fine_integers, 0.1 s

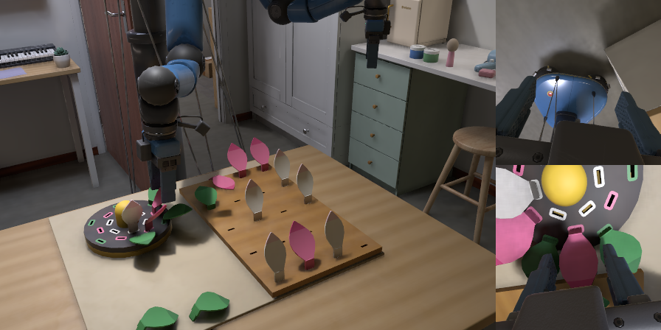R 131 -650 82, -6 -6 -100, -65 76 -1, 56. L 571 22 191, 0 0 -100, 0 -100 0, 94. Base. Camera 488 -1477 581, -18 87 -45, 98 19 -3
13120,-65022,8203,10574,-28798,592,5584,57137,2224,19054,-31401,3,-30,9400,0,0,0

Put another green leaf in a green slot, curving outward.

13114,-64935,9071,10576,-28798,602,5584,57151,2233,19048,-31402,3,-33,9400,-4,-8,-2
